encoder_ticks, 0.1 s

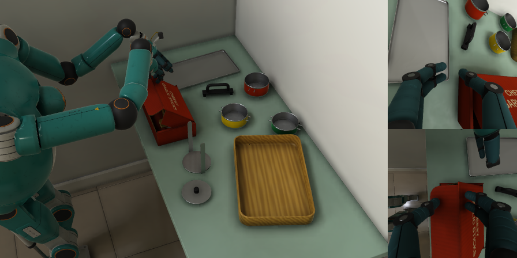R joints 95 18 -68 72 83 -70 66, 501 162 948, 11 38 -92, 99 8 15, 46, tips 0 -32 145, 12 31 147, -12 31 147. L joints 39 21 12 96 31 -89 105, 605 285 893, 59 -23 -77, 5 -95 32, 22, tips 0 20 146, 12 -19 147, -12 -19 147. Torso joints 473. Base. Camera 291 -1271 2151, 18 68 -71, 96 -28 -2
3123,2248,1275,2868,2994,1257,2804,46,0,-32,145,12,31,147,-12,31,147,2495,2291,2180,3138,2396,1039,3241,22,0,20,146,12,-19,147,-12,-19,147,473,0,0,2048

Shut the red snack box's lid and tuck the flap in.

3123,2248,1274,2868,2993,1258,2804,46,0,-32,145,12,31,146,-12,32,147,2591,2299,2171,2987,2451,1017,3191,22,0,20,146,12,-19,147,-12,-19,147,473,0,0,2048
